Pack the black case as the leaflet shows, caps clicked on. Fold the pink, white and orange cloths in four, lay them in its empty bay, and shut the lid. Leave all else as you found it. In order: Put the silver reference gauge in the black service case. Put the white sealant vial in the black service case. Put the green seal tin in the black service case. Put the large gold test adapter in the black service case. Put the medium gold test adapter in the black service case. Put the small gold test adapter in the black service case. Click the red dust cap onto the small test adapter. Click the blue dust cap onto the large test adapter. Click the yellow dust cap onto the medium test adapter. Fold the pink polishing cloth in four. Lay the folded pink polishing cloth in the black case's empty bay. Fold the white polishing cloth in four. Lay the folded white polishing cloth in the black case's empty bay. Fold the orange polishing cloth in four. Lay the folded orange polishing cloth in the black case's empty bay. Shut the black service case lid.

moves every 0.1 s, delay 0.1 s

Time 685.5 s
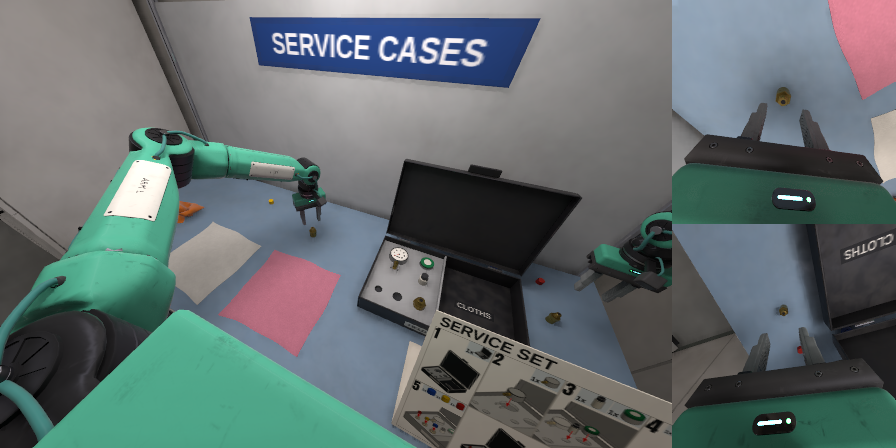C543 R656630324500600500417500556042e652548234 L475650411500600499408500461048e411555355 E526543

R501527500500502499500 L501523498500501500496
R500526500 L500521498
R500520499501501500500e498508510 L499517499501500500496
R500513499 L499511499
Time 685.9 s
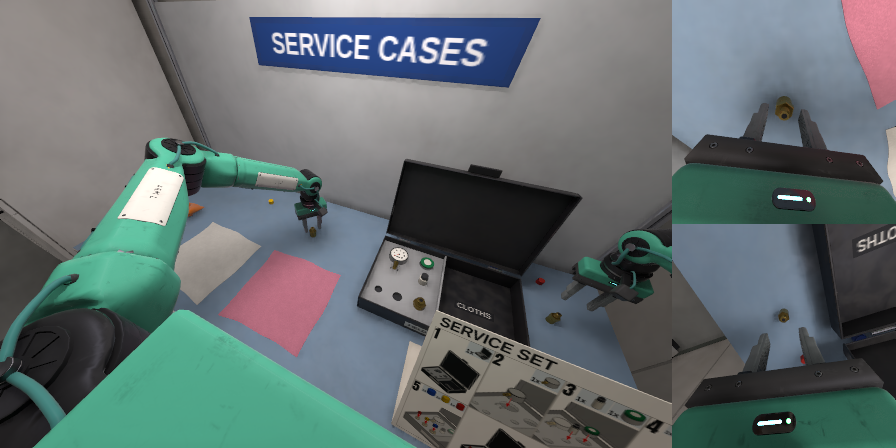C543 R656641324500600500419500558042e652552237 L475660410500600500408500462043e414560355 E526543

R500506499 L499505499
L500501499
hold
hold
hold
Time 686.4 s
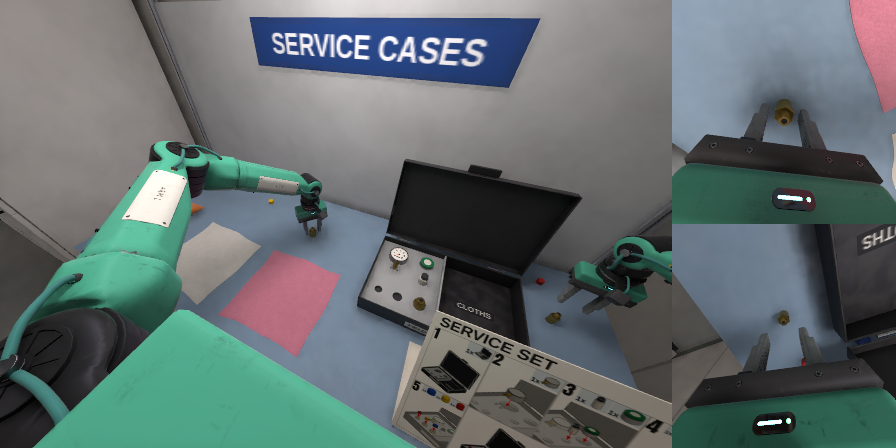C543 R656643324500600500419500558042e652553237 L475662411500600500408500462043e414560356 E526543

L500499499500500500494
hold
L499499499
L499499499500500500494
hold
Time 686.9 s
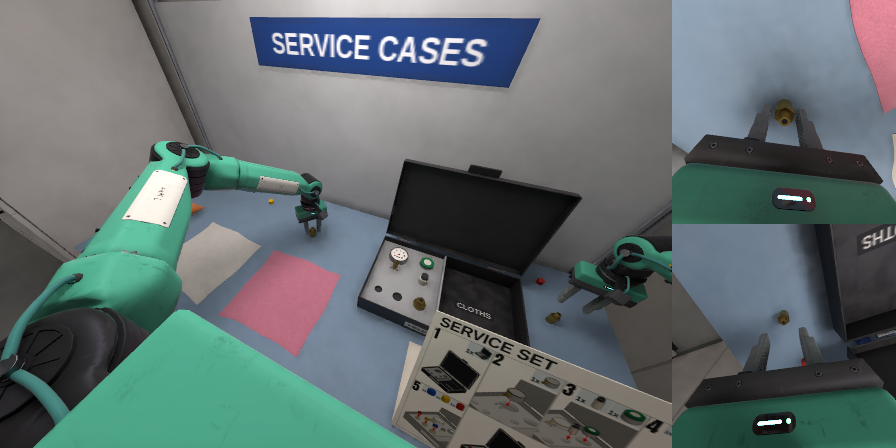C543 R656643324500600500419500558042e652553237 L475662411500600500408500462030e414560356 E526543

L500499499500500500494
hold
L500499499500500500494
R499500499
hold
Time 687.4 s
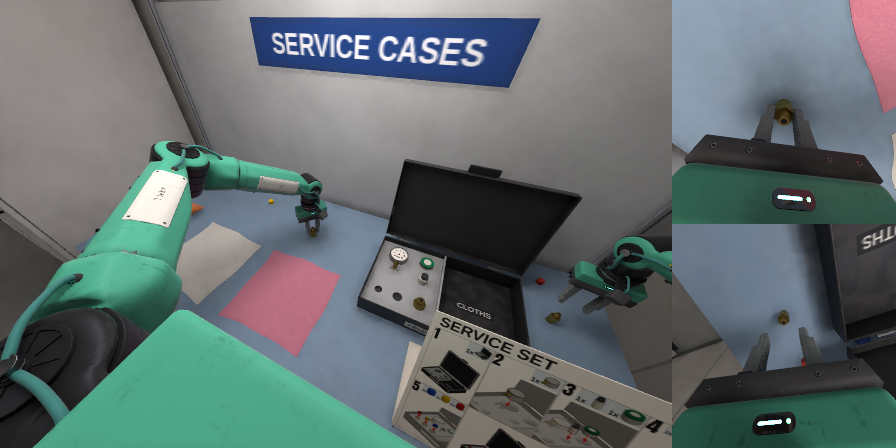C543 R656643324500600500419500558042e652553237 L475662411500600500408500462026e414560356 E526543

hold
hold
R500499499 L499494499
R500500499 L499488499
R500502499 L499476499
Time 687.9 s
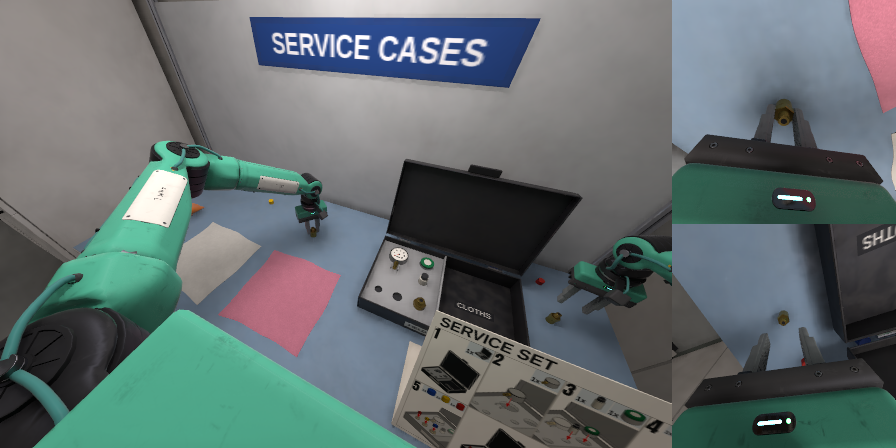C543 R656643324500600500419500558042e652553237 L475660410500600500408500462026e413559355 E526543

R499504499 L500466498e496482498
R499505498 L505461492500501500500
R500505498500499500500 L511462484
R500505499 L520474475500502500500
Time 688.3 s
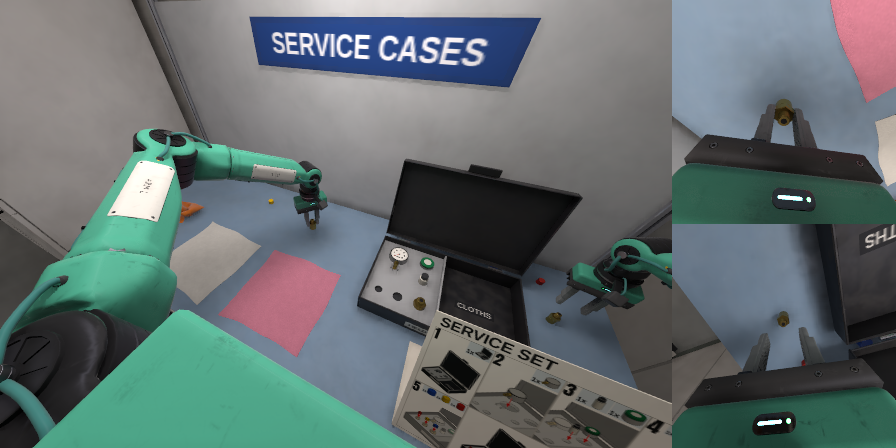C543 R656646324500600500419500558042e652554238 L477646408500600500407500462026e410551354 E526543

R499506499500499500500 L527488468500503500500
R500507499 L530496464500504500500
R500506499 L530497464500504500500e514494504
R500505499500499500500 L530497463500503500500e518493505
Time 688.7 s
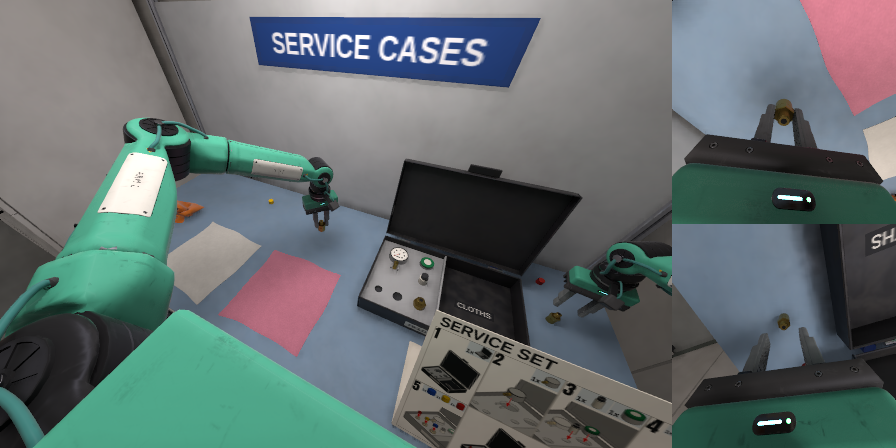C543 R657648324500600500418500557042e652555238 L487641397500600500406500466026e412548354 E526543

R500505499 L530497463500503499500e519495505
R499506499 L530498463499503499500
R499506499 L529498464499503500500
R499506499 L529498464500504500500
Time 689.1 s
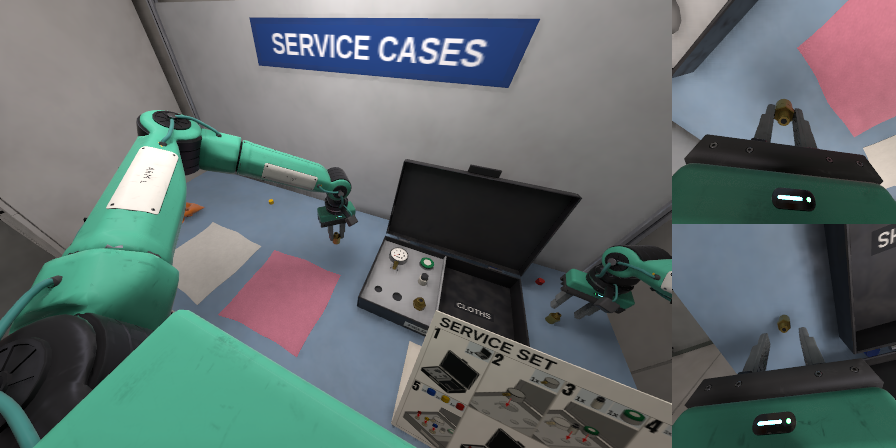C543 R657652324500600500417500556042e651557240 L502641379500600500404500471026e421546357 E526543

R499505499500500500497 L530498464500504500500
R500505499 L530497463500503500500e529495504
R500506499 L530497463500503500500e532497504
R499506499 L531498464500503499500e533499503
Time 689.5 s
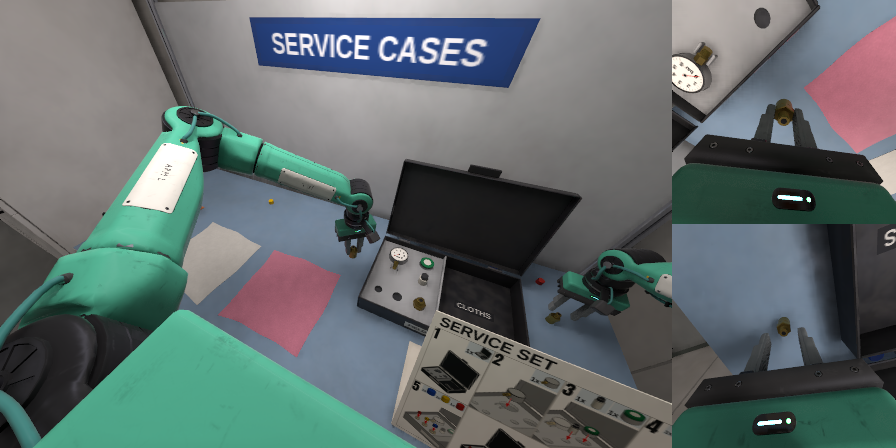C543 R657654324500600500417500556039e651558240 L514640365500600500403500476026e430544358 E526543

R499505499 L532499466500503499500
R499505499 L532500467500503500500
R499505499 L534500468500503500500
R498506499 L535500470500503499500
